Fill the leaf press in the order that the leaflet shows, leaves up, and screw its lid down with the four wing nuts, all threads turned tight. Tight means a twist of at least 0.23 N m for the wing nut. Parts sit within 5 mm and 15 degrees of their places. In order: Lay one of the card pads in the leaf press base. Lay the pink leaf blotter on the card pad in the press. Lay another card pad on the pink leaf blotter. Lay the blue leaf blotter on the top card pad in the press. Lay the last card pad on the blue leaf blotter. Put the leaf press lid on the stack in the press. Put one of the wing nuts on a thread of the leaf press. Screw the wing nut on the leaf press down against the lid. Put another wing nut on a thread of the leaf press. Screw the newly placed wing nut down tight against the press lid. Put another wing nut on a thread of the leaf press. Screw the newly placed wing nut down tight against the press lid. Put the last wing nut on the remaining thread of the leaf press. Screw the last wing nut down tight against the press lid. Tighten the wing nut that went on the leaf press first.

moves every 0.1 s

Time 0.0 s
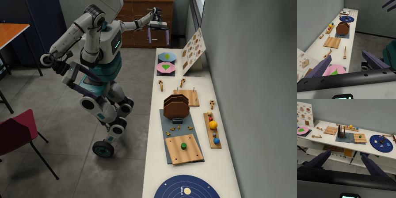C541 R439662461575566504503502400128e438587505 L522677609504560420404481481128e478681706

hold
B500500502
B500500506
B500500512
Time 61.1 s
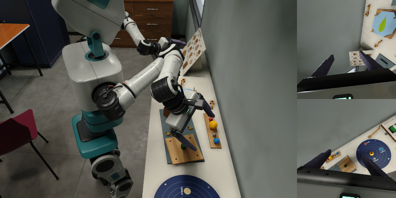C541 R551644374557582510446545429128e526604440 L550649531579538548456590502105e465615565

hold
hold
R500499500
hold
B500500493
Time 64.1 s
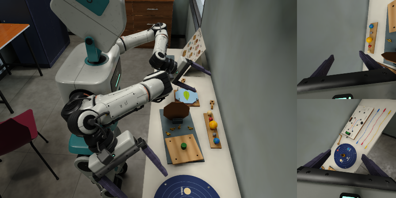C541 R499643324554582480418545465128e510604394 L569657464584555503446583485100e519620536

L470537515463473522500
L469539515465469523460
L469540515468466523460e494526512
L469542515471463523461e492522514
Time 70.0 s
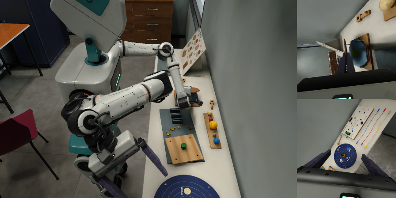C541 R500643324554582480418545465128e510605393 L569715518529542586499590457003e525637510

L500511504
L500510504
L500506502
hold
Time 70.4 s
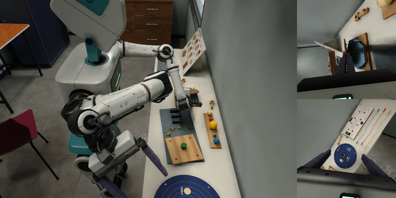C541 R499643324554582480418545465128e510605393 L569719519529542586499590456003e525640511

L500500500
hold
L500500500500500500540
L500500500500500500540
L500500500500500500540
L500500500500500500540
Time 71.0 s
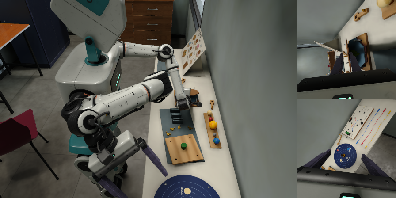C541 R499643324554582480418545465128e510605393 L569719519529542586499590456037e525640511

L500500500500500500540
L500499500500500500540
L500499500500500500540
L500500500500500500532
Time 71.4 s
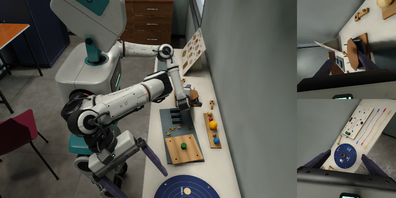C541 R499643324554582480418545465128e510605393 L569719519529542586499590456101e525640511

hold
hold
L500500499
L500500493
L500499488
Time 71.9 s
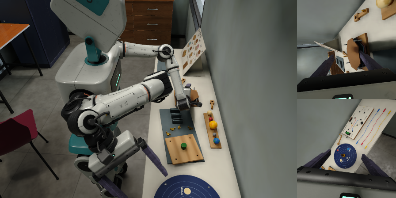C541 R499643324554582480418545465128e510605393 L569719518529542586499590456104e525640510

L499494486
L499488486
L500481488
L500479491
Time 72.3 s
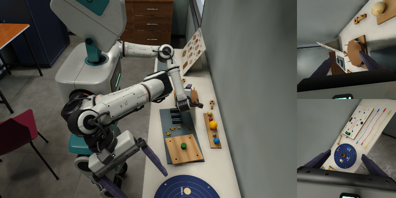C541 R499643324554582480418545465128e510605393 L569714512529542586499590456104e525638507

L500486495
L500495499
hold
hold
hold
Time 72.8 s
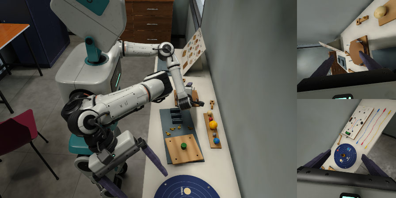C541 R500643324554582480418545465128e510605393 L569710511529542586499590456104e526635507

L498501489495503502460
L495502476490507504460
L491503462484511507460
L489505451479515509500
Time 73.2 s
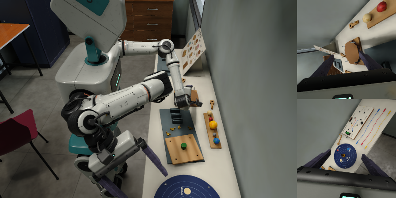C541 R500643324554582480418545465128e510605393 L567711501534556576488582444095e526631509

L488506446477516509462
L487507445477517509500
L487508444477518508500
L487508443477518507500
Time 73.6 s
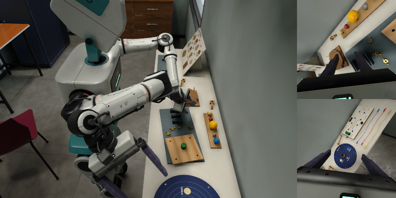C541 R499643324554582480418545465128e510605393 L561714477541581541462556427064e525627516

L486509443478518506500e498502514
L486510443478519505500e498506513
L485511443477519504500e498513515
L485511444477519504500e497517515
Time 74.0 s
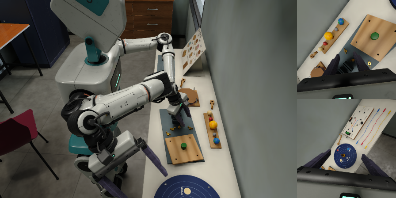C541 R499643324554582480418546465128e510604393 L555718451540592500437527427057e524630522

L485511445477519502500e497519511
L485512447478518501500
L488510456482515501500
L492507469486511501500
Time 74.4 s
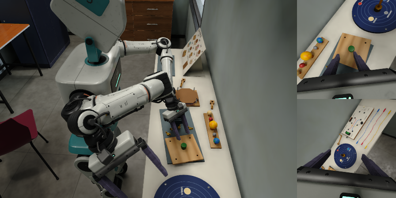C541 R499643324554582480418545465128e510605393 L549722429533587462419505441057e523639525

L495504483492506500500
L498503494
hold
hold
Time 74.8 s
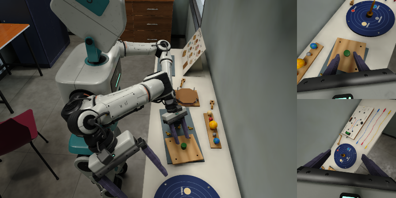C541 R499643324554582480418545465128e510605393 L547724424530584454416501445057e522642526

hold
hold
L502505497
L504511494
L505514492
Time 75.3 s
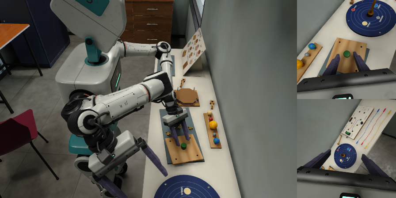C541 R499643324554582480418545465128e510605393 L548727422530584455416501445057e523644524

L505514492
L505514493
L505512494
L502507496
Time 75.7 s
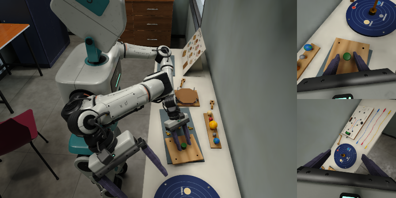C541 R500643324554582480418545465128e510605393 L550732419530584455416501445057e523648520

L501502499
hold
L500500500
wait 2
L500500500500500500460
L500500500500500500460
L500500500500500500460
hold
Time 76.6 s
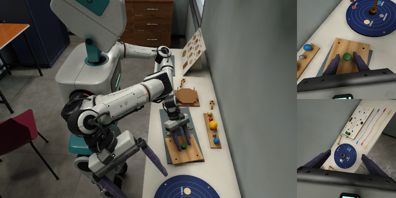C541 R499643324554582480418545465128e510605393 L550733419530584455416501445049e523648519

hold
L500500500500500500462
hold
hold
L500495500e501494501
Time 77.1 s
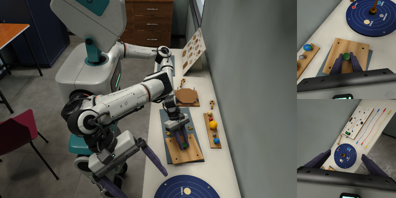C541 R499643324554582480418545465128e510605393 L550732419530584455416501445030e523648519

L500485500e502487502
L501478505500496501500e502484505
L503477515501490502500e500488510
L506481530502480504500e498491515
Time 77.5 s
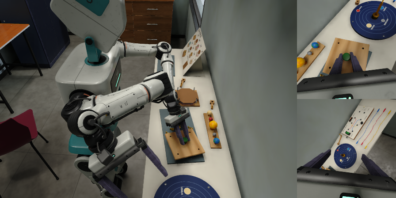C541 R500643324554582480418545465128e510605393 L551724424533585459423499436030e523643522

L508486545504471505500e497492517
L509490554504466505500e496493518
L509492557503466503500e494496521
L510493557502468501500e493496521
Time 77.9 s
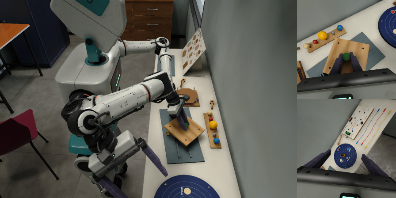C541 R500643324554582480418546465128e510605393 L555719447543589482463499407030e521640531

L510494556502470500500
L509494556502472499500
L508495556501475498500
L509497556501478497500e486498528
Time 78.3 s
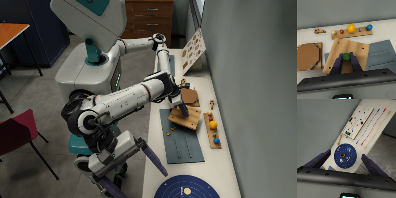C541 R500643324554582480418546465128e510605393 L559717472548588502503501400030e517639541

L509497556501481497500e485496526
L508498555501483496500e482496529
L508499554500486496500e479498529
L507501554500489497500e477498528
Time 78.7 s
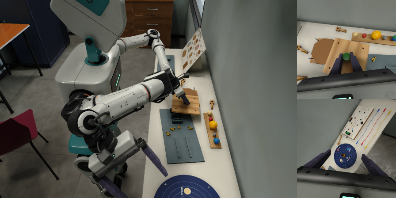C541 R499644324554582480418545465128e510605393 L563717497551585514527500404030e508638554

L508501553501491498500
L507501547501493498500
L505502537500496499500
L503501524500498500500
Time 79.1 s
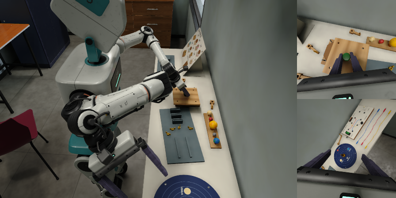C541 R500643324554582480418546465128e510605393 L566717515551584519535500406030e498637565

L502500510
hold
hold
hold
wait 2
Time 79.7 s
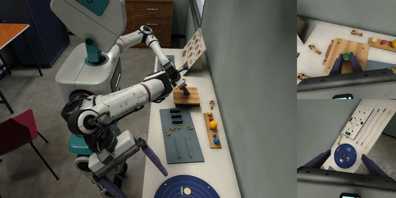C541 R500643324554582480418545465128e510605393 L566718517551584519535500406030e497637566

hold
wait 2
L503501508
L506503517
L508505525
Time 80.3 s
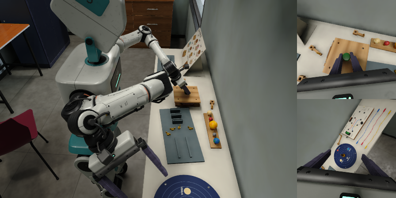C541 R500643324554582480418545465128e510605393 L567718520550584519535500406030e495637567

L510505528501500499500e488498509
L508506523e492497506
L505507514
L503505507500500500500
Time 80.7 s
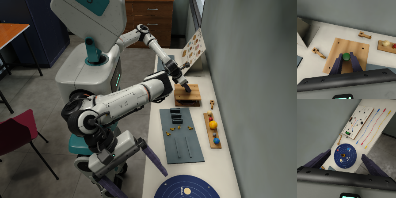C541 R500643324554582480418545465128e510605393 L571722530551584520535501406030e491637570

L501503503
L500502500
L499503499
L500503499
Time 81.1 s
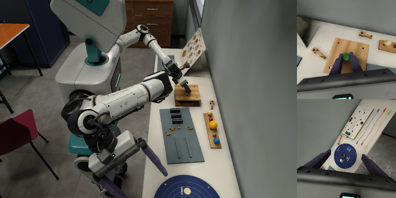C541 R500643324554582480418545465128e510605393 L571723530551584520535501406030e491638570

L500503500
hold
hold
hold
L500503500
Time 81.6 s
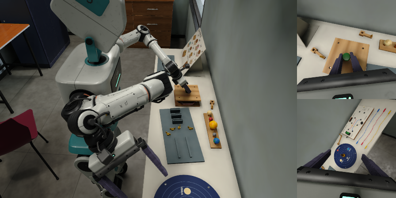C541 R500643324554582480418545465128e510605393 L571724530551584519535501406030e492638570

L500506500
L500507500
L500506500
L500506499
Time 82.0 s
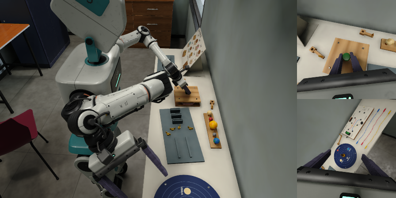C541 R500643324554582480418545465128e510605393 L571727531551584520535501406030e492639569

L500506499
hold
hold
L500501500500500500526
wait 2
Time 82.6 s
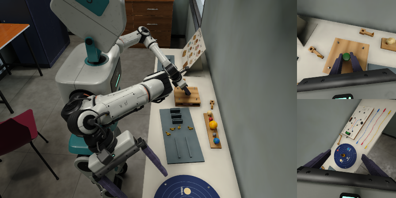C541 R499643324554582480418546465128e510605393 L571728530551584520535501406030e493640569

hold
hold
hold
L499498500
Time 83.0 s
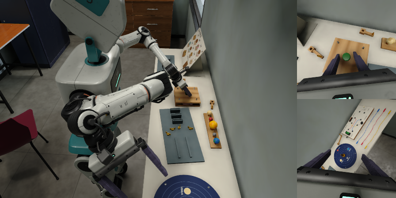C541 R499643324554582480418545465128e510605393 L571729530551584520535501406056e493640569

L495492498
L491485497
L489482496
L489483496
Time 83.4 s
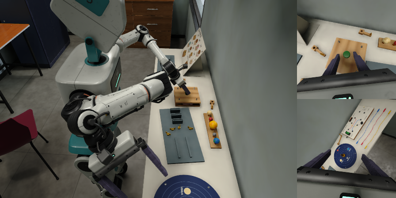C541 R499643324554582480418545465128e510605393 L568723529551584520535500406056e490638571

L493489497
L498495499
L500499500
hold
hold
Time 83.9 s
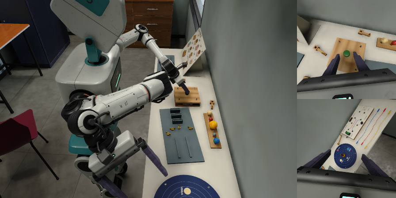C541 R500643324554582480418545465128e510605393 L566720528551584520535501406056e489637571

L500500489501503503467
L500500476502507507500e518497488
L500500462502511510500e528493480
L500501452503514513500e534494473
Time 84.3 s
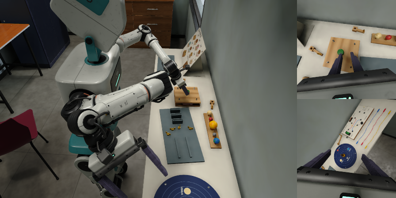C541 R499643324554582480418545465128e510605393 L566720519545588517525505403023e496636566

L499502448503516515500e535497468
L499503447502517515500
L500505447501517514500
L499507446500517513500
